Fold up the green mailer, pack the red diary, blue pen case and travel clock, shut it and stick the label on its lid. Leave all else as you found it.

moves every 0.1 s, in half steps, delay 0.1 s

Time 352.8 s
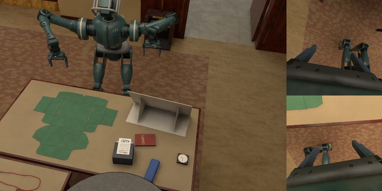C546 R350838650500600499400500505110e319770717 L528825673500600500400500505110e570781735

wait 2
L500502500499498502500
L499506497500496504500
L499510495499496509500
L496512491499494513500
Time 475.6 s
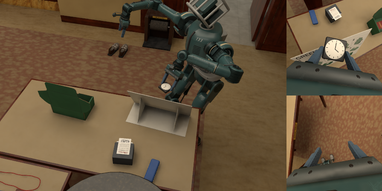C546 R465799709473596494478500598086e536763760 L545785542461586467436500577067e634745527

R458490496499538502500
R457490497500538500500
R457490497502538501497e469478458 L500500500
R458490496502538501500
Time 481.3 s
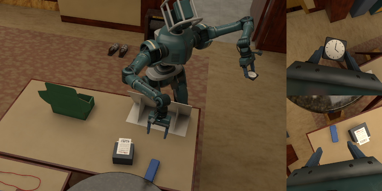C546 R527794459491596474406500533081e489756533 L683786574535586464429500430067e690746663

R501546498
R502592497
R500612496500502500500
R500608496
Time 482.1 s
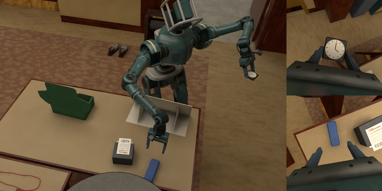C546 R527831458490596474406500534081e488767532 L683786574535586464429500430067e690746663

R500598496
R500586496
R501558498
R500530500
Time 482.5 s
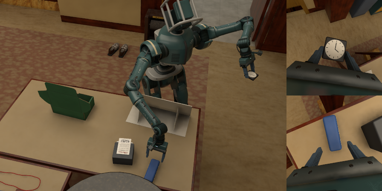C546 R527851457490596474406500535081e492777531 L683786574535586464429500430067e690746663

R500510500
hold
hold
R497534489500502500500e523512493
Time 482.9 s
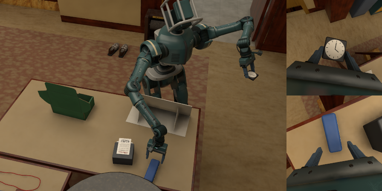C546 R527854456490596474406500535081e493778530 L683786574535586464429500430067e690746663

R494568482
R494568482
R494546487500500500500
R497524493
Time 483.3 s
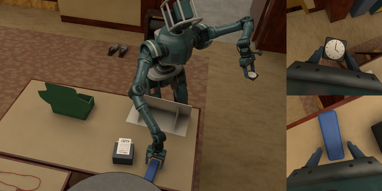C546 R526866453490596474407500536081e499784529 L683786573535586464429500430067e690746663

R499512497
hold
hold
R498502499500500500493
hold
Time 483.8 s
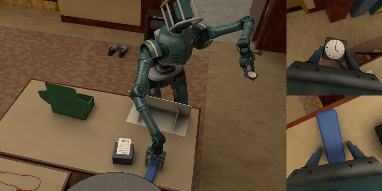C546 R526868453490596474407500536081e502786529 L683786574535586464429500430067e690746663

R497502501500500500493
hold
R499502502502500501493
hold
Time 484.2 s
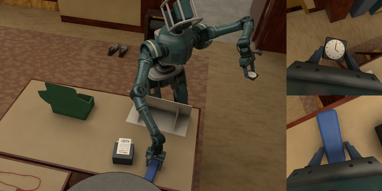C546 R526868452491596474407501536070e501786529 L683786574535586464429500430067e690746663

R500502500500500500493
hold
R497500501499500502493
hold
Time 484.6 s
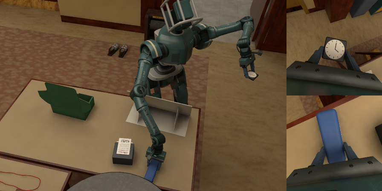C546 R526868453491596474407501536056e502787529 L683786574535586464429500430067e690746663

hold
hold
R512466519500486500500
R525430539500472500500
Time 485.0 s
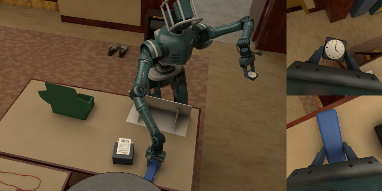C546 R526867453491596474406500535055e501786529 L683786574535586464429500430067e690746663

R532412548500468500500
R534414549503468499500e448452515
R533414546503468499500e455454517
R532414548500466500500e460462515
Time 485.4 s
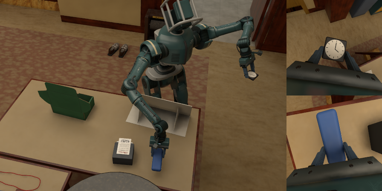C546 R533849463497596473401500511055e489776532 L683786574535586464429500430067e690746663

R532414548500466500500e466468517
R532414548501468498500e473474514
R533414546501468498500e478476513
R532416548500466500500e481476512
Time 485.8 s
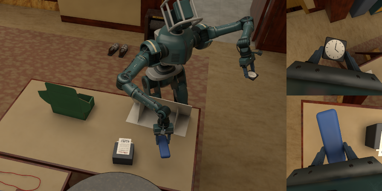C546 R540831474504596473401500486055e481769536 L683785574535586464429500430067e690746663

R534416549500466500500e488478509
R532416548500468500500e490476508
R532416548500468500500e497474505
R532414548503466499500
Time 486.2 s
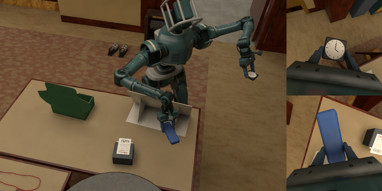C546 R547813484511596474408500462055e477764538 L683786574535586464429500430067e690746663

R532416548503466499500
R532418548500468500500
R532416548500468500500
R529416548500468500500
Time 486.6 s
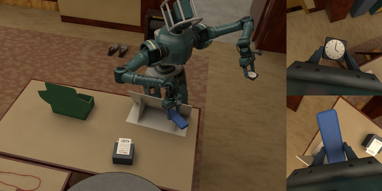C546 R553794495517596478420500440055e478759538 L683786574535586464429500430067e690746663

R527424544500470500500
R525434539500474500500e514470499
R518454525501482498500
R509476512501490498500
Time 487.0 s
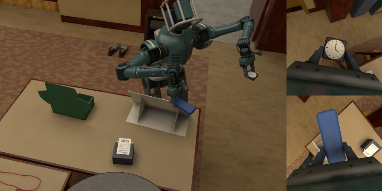C546 R559778505521596482435500424055e481753538 L683786574535586464429500430067e690746663

R504490505
hold
R500500500
hold
hold
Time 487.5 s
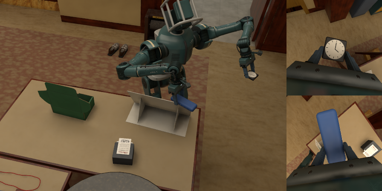C546 R560777506522596483437500422055e482751538 L683786574535586464429500430067e690746663

hold
B499499499
B496496496
B491491491
B486485485
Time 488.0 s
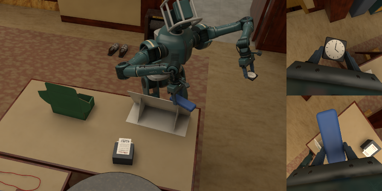C546 R557777506521596483436500423055e481752538 L682786573535587464428500430067e689746663

B481481481
B477477477
B473474473
B470471470
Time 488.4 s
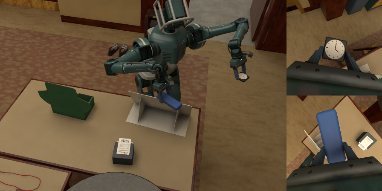C546 R537777510520596481432500427055e464752546 L665786569533587462424500435067e680746658

B467468467
B465466465
B464465464
B464465463
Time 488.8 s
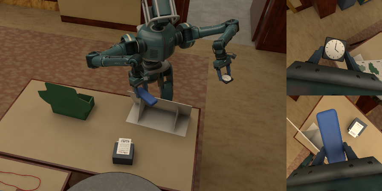C546 R503777519518596479424500435055e436752562 L637786565529586459418500443067e662746652

B464465463
B464466464
B465467466
B467468467
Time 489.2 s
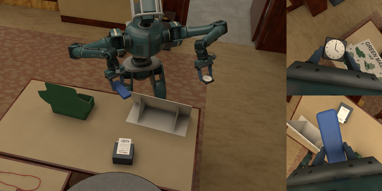C546 R468777533516596477418501443055e406752583 L606786563524586456412500452067e641746647

B470471470
B474474473
B477477477
B481481481
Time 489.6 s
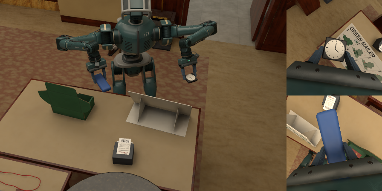C546 R442777547514596476413500451055e384752603 L582785565520586454408500460067e623746645

B486486485
B491491490
B495495495
hold
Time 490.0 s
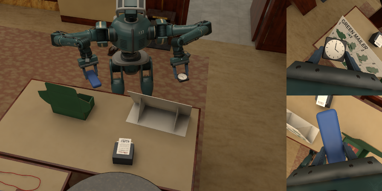C546 R430777553513596475411501454055e373752614 L571785566518586453407500464067e614746645

hold
hold
hold
hold
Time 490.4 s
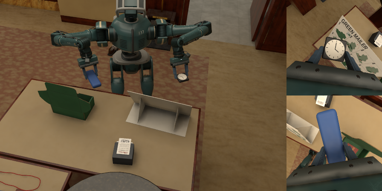C546 R430777554513596476411500455055e372752614 L571786566518586453407500464067e613746645

hold
B500497497
B499493492
B498488487
B498483482
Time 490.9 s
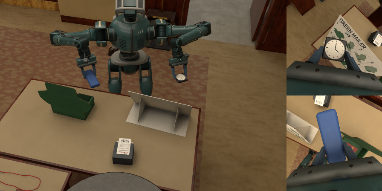C546 R427777554512596475410500456055e370751616 L568786565517587453406500466067e612746644

B498478478
B497475474
B496472470
B495469467
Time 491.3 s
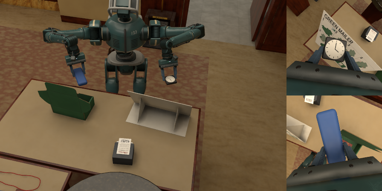C546 R408777559511596475407500462055e357752624 L549786559514587452404500473067e600746636

B495466464
B495464462
B495464462
B495464462
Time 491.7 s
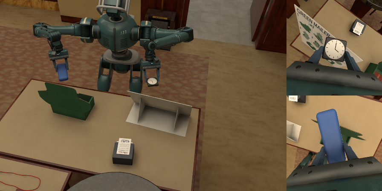C546 R380777570508596473404500473055e337752639 L520786554508586450401500483067e580746625

B495464461
B495464462
B495466464
B495469467
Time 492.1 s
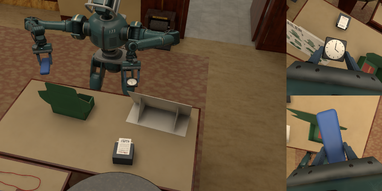C546 R352777584505596473401501484055e318752658 L489786552503586450400500495067e557746615

B496472470
B497475473
B497478477
B498482481
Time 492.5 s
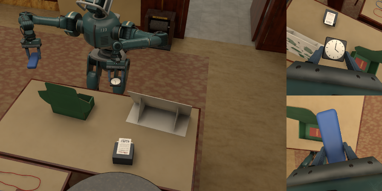C546 R332777597502596472400501493055e304752674 L466786553498586450400500504067e538746609

B498487486
B499492491
hold
hold
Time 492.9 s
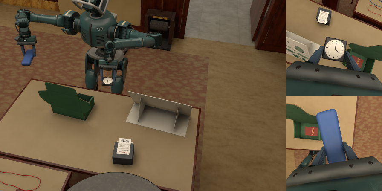C546 R323777603501596472400501497055e297752683 L456785554496586450400500508067e528746607

hold
hold
hold
R532522482500488500500 L462520509500506500500
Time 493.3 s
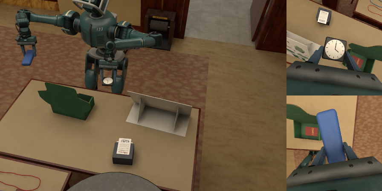C546 R324777603501596472400500497055e297752683 L456786554496586450400500508067e528746607

R566544465500474500500 L426542518500512500500
R578550461500470500500 L410550520500514500500
R577544470498472499500 L409548522500514500500
R580530495498470499500e512500470 L411546523500514500500e431492463
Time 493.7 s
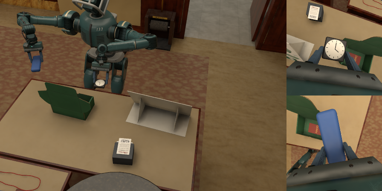C546 R337785596506596473402500480055e299753675 L441794557493587450401500516067e520745601

R581520517498470499500e509496482 L412548521501516503500e431496467
R575508523500470500500 L412548521501516503500
R566502515501470498500 L418544520500514500500
R549500481501470498500 L448526513500508500500
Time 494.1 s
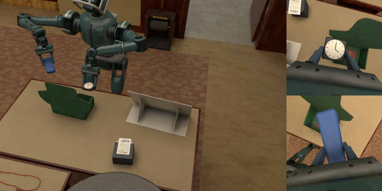C546 R354789599511596475409500458055e301752670 L421805562487587452404500526067e504744593

R533502445500472500500 L482508506
R528512428500472500500
R526524427498472499500
R526546443498470499500e525520455
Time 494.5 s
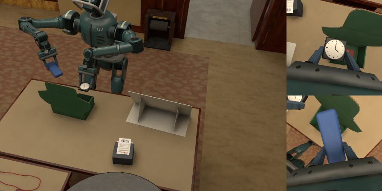C546 R362791587517596479421501439055e307753659 L417807563486587452404500529067e498745591

R527566460497470501500e519528465
R530582474497472501500e517536468
R533590480500472500500e518540471
R534592483500470500500
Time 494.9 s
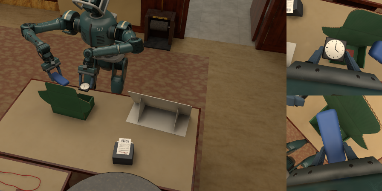C546 R368806579521596483436500423055e312759649 L417807563486587452404500529067e498745591

R533592485498470499500
R533592485498472499500
R533592485500472500500
R532586487500474500500e531538472
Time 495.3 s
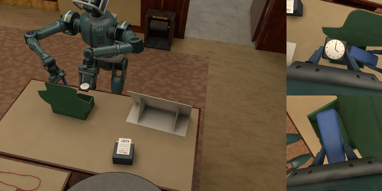C546 R375827575525596488455500411055e317770643 L417807563486587452404500529067e498745591

R527574486498476499500
R517548492498484499500
R509526496500492500500
R504508498 L500500500
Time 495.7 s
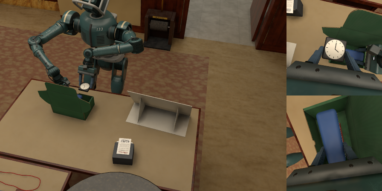C546 R380841572526596492470500405055e323778638 L417807563486587452404500529067e498745591

hold
hold
hold
R502536501
R502574501
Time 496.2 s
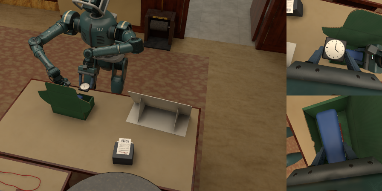C546 R381842572526596492470500405055e324778637 L417807563486587452404500529067e498745591

R501588503
R500578500
R500562500e512526500
R500544500498500499510
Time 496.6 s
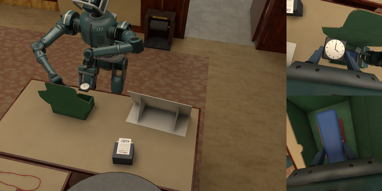C546 R381860572526596492470501405055e326788637 L417807563486587452404500529067e498745591

R502520501
R499506502
hold
hold
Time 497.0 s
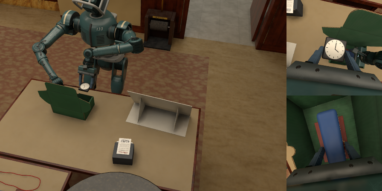C546 R381864572527596491470500405065e327790637 L417807563486587452404500529067e498745591

hold
R493472500495514497503
R485442498489526491505
R482428496484530488500
R479430499484530488500
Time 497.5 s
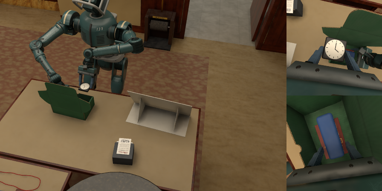C546 R379856572529594482458496409070e322787640 L417807563486587452404500529067e498745591

R478436505486530489500e453466539
R475442510486530489505e454472545
R471452520487530487500e453482553
R469460528487532487500
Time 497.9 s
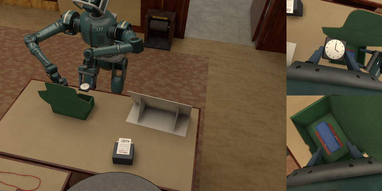C546 R373843574531588465438490422075e312781649 L417807563486587452404500529067e498745591

R464466536486532489500
R461472542486530489505 L496504502
R458478538486530489500 L473532509
R454480528484530488500 L449564518
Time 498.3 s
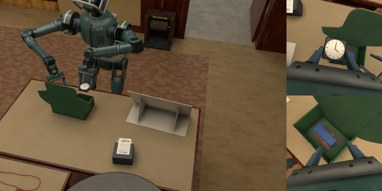C546 R365835582528581448421489440080e302779664 L416808563486586452404500528067e498745591

R448482515485530486500 L435580521
R446482504487530487505 L434580523
R443484489486530489500 L436578524e418538488
R440482475486532489500 L436578524e420540493
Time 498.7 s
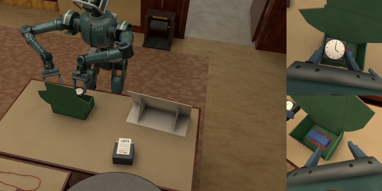C546 R354831585521571433408491461085e296781678 L402825568486587452404500528067e482752586

R434482469486532489500 L436578524e422548497
R435482465486530489504 L443572521e431546502
R438484467487528490500 L464544513
R447486472489524491500
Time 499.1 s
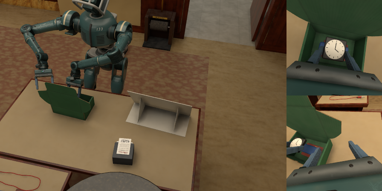C546 R340827578510562422401497484089e295783683 L389841572486587452404501528067e465762586

R463488480491518495500
R481496489495510497500 L502498501
hold
R498500499
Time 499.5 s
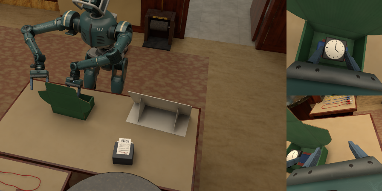C546 R333825574504557418400500496089e295784684 L389842572486586452404500528067e463763586

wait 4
L501500498
hold
hold
hold
L500526500
